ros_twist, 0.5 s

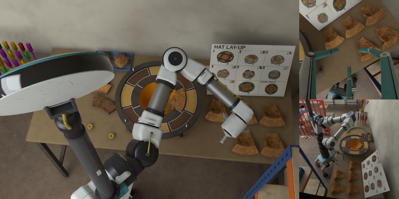R -77 -656 145, 16 -35 -92, -92 29 -26, 80, tips 0 -47 199, 40 23 199, -40 23 200. Base. Camera -358 68 1748, 37 -30 -88, -67 -75 -2

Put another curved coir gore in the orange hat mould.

twist: {linear: {x: -0.175, y: -0.024, z: -0.103}, angular: {x: 0.12, y: -0.57, z: -0.62}}
gripper: {position: 0.080}
thumb: {thumb_x: 0.000, thumb_y: 0.000, thumb_z: 0.000}
index: {index_x: 0.000, index_y: 0.000, index_z: 0.000}
middle: {middle_x: 0.000, middle_y: 0.000, middle_z: 0.000}
cmd_vel: {linear: {x: 0.000, y: 0.000}, angular: {z: 0.000}}
